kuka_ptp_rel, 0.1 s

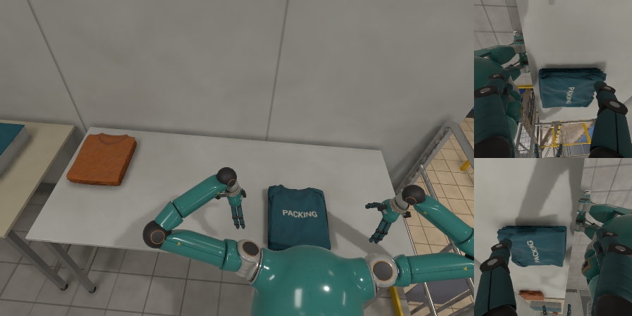R joints 144 116 -77 136 -47 92 57, 299 -264 249, 7 25 -96, -100 0 -7, 126, tips 0 -75 145, 12 74 146, -12 74 147. L joints 99 120 -35 134 -42 87 50, 303 265 253, 8 -27 -96, 100 -1 9, 126, tips 0 75 145, 12 -74 147, -12 -74 147. Torso joints 377. Base. Camera -386 266 1332, 67 3 -74, 9 -100 4

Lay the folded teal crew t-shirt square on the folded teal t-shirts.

END
